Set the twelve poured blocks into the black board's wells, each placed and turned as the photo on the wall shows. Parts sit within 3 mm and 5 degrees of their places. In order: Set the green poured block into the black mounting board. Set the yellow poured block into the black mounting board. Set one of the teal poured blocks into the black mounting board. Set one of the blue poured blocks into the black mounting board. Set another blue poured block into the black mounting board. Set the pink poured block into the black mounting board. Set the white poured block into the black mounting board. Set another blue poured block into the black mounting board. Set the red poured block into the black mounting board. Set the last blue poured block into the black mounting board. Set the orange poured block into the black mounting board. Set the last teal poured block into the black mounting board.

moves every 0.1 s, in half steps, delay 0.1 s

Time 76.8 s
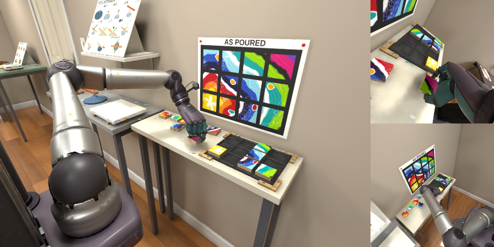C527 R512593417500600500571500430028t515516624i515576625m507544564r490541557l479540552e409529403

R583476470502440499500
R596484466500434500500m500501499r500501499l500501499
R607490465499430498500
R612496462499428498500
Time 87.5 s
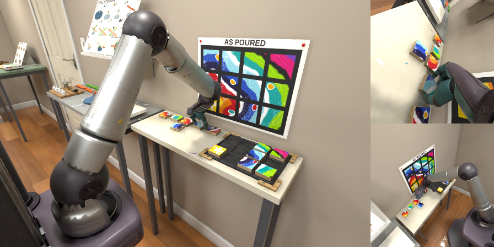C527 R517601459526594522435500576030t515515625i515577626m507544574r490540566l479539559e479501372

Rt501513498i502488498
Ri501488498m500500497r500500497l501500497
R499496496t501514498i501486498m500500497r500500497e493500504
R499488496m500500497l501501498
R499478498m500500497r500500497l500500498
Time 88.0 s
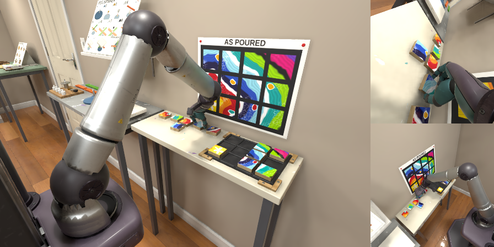C527 R517601458526594522435500576028t515516624i515576625m507544569r490540562l479539556e478501372

R499470498
R504464493m500500497r500501497l500500498
R512462482
R525462470500498500500m500500497r500501498l500501498
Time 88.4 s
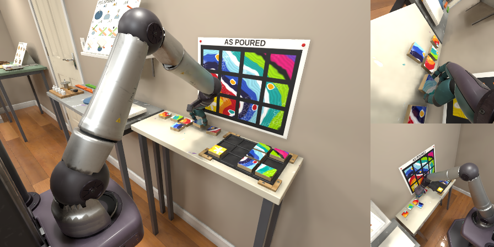C527 R517596458526594522435500576028t515516624i515576625m507544566r490541559l479540553e476499370

R541464455500496500500
R556470442501494502500m500501498r500501498
R569480430501492502500l500501499
R577488422
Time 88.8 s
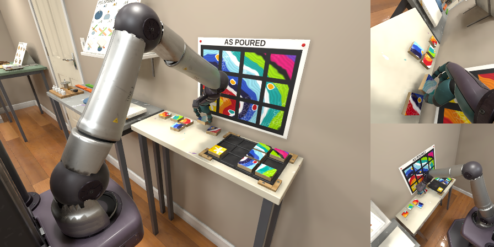C527 R524591451525594523433500574029t515516624i515576625m507544563r490542557l478541552e478498366

R582494416500494500500r499501499
R583498414500494500500e537512483
R585502413500492500500
R584506416500492500500
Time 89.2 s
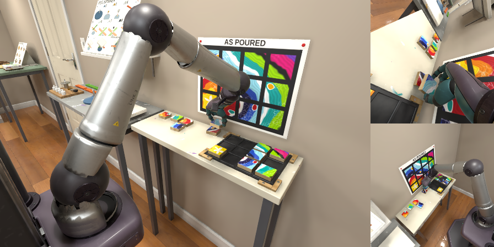C527 R538590437524594524430499572029t515516624i515576625m507545563r490543556l478542551e484500362

R580510417
R572514425499494498500
R560516435499494498500
R546516451500494500500
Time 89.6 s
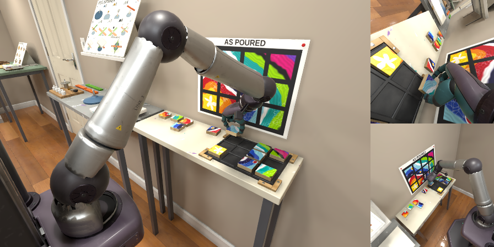C527 R550591425523594525428500569029t515516624i515576625m507545563r490543556l478542551e491503360

R533514463500496500500
R521512477
R511506487
R504504493
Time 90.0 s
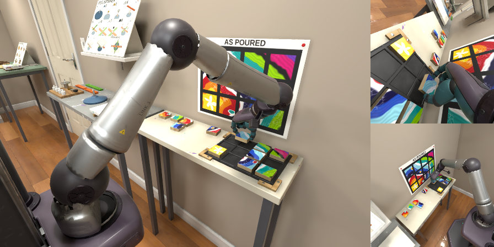C527 R558594418523594526426500567029t515516624i515576625m507545563r490543556l478542551e496506358

R501502496
R499502498
hold
hold
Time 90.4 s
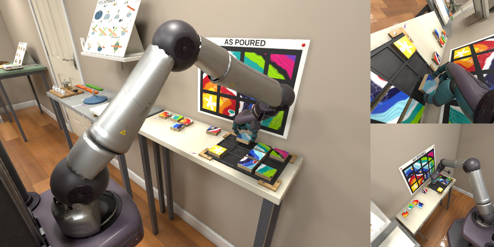C527 R558595417523594526426500567029t515516624i515576625m507545563r490543556l478542551e496506358

hold
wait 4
R498508499
R499516498498500501500
R499520498
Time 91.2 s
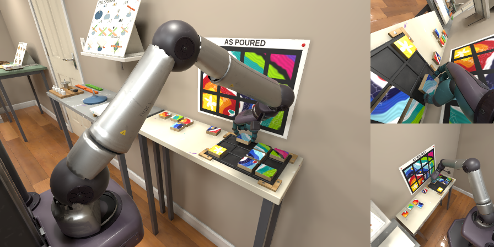C527 R558596417523594525426500567029t515516624i515576625m507545563r490543556l478542551e497507358

R500516500
hold
hold
R499500498
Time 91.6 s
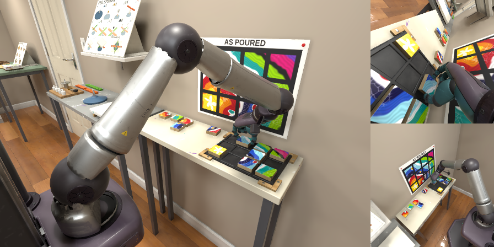C527 R558599417523594525426500567029t515516624i515576625m507545563r490543556l478542551e498508359

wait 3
Rt500507499i500493499
Rt501500500i500499500
Rt500498500i500502500
Rt500496500i500504500
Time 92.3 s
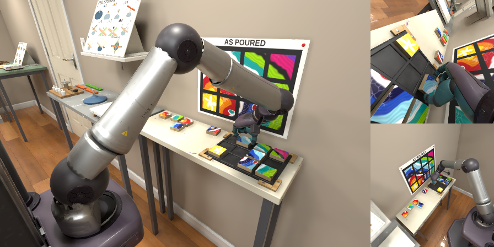C527 R558599417523594525426500567031t516515624i515577625m507545563r490543556l478542551e498508359

Rt499495500i500506500m500499503r500499502l500499501
Ri500504500m500499506r500498506l500500503
Rt500499500m500500506r500499505l500499503
Rm500500506l501498506
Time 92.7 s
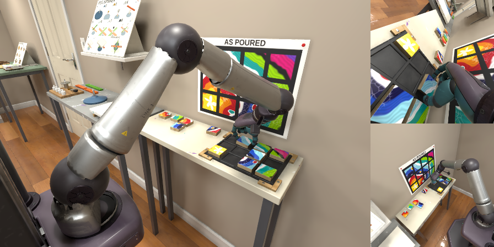C527 R558599417523594525426500567038t515510624i515583625m507544567r490541560l478541553e498508359

R496496499494500493500m500500505r500500502
R494492502484500482500m500500504r500500502l500500503
R496490499481500476500r500500502l501500502
R505492495r500500502e474488520
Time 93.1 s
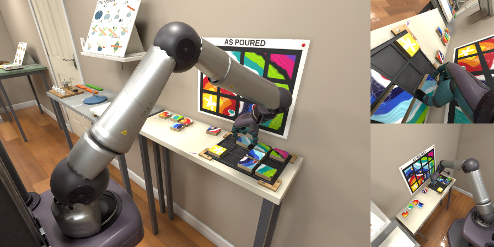C527 R558599417526594522426505567037t515511624i515583625m507544573r490541562l478539558e496507359

R513496486r500500502
R516500485498500499500r500500502
R511500488
R506498492r500499501
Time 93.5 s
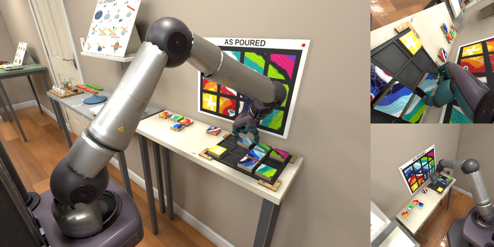C527 R560598416533593516427514566037t515511624i515583625m507544574r490541565l479539559e493505362

hold
hold
hold
R499494498
R498486499
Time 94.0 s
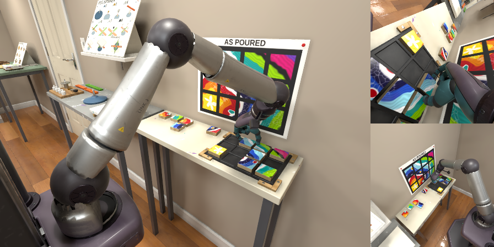C527 R561598415533593516427515566037t515511624i515583625m507544574r490540566l479539559e493505361

R498478499
R496472499
R489472505499498502500
R477474513497498505500
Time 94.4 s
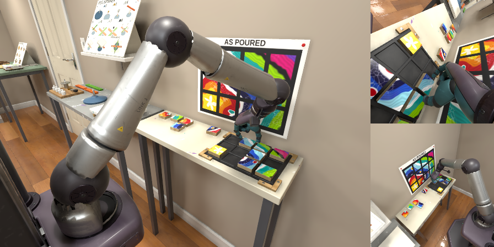C527 R561595415533593516427515566037t515511624i515583625m507544574r490540566l479539559e492505361

R459478524496498509500
R440482536495498510500
R422486547493498512500
R408490556493498512500
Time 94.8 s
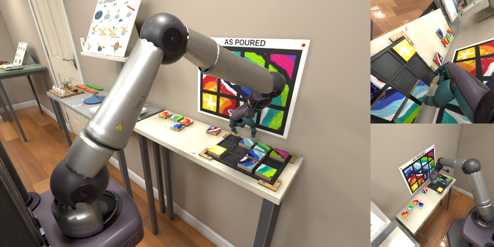C527 R555591418529595514425513565037t515511624i515583625m507544574r490540566l479539559e490503362

R401494560493498512500
R395496561495498512500
R393498564495496512500e461488524
R393496564495496512500
